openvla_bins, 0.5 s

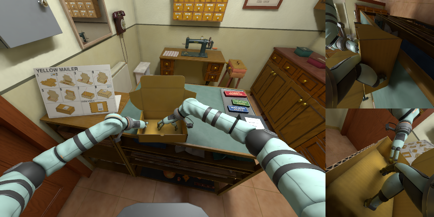R 28 118 672, -3 71 71, -100 -5 1, 81, tips 14 -7 102, 18 89 104, 4 90 105. L -122 93 675, -5 8 100, -100 0 -5, 4, tips 15 -33 102, 18 -49 103, 3 -50 104. Base. Head 0 40. Camera 566, 0 -72 -70

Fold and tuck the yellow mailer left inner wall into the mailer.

128 128 128 128 128 128 253 128 128 128 128 128 128 128 128 128 128 134 133 128 128 128 0 125 149 139 129 118 132 128 122 130 128 128 128 128 128
